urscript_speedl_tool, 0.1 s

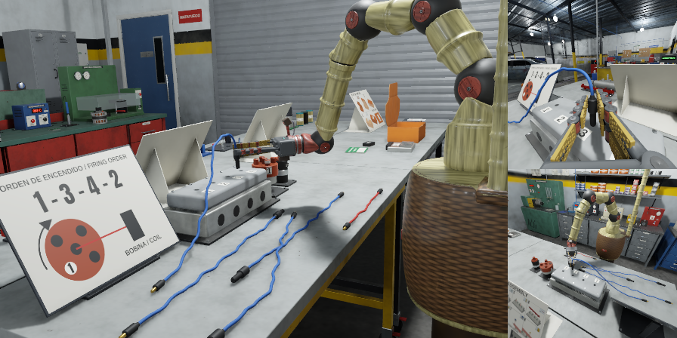R -59 272 1481, -99 4 -14, -14 -1 99, 18. Base. Camera 480, -1 22 98, 100 4 0

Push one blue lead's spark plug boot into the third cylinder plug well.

speedl(in_tool([-0.029, 0.001, 0.087, -0.02, 0.04, -0.01]), a=5)
rq_move(255)
set_base([0.000, 0.000, 0.00])
